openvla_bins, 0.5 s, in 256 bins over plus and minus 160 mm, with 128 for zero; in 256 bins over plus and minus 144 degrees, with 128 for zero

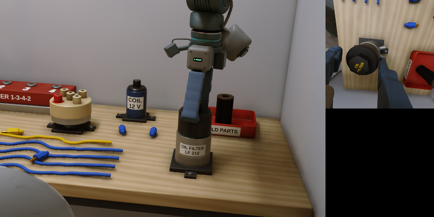R 82 3 957, -5 95 32, 31 -29 91, 84. Camera 429, 4 -94 -33

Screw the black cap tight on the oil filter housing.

98 130 120 130 78 111 237
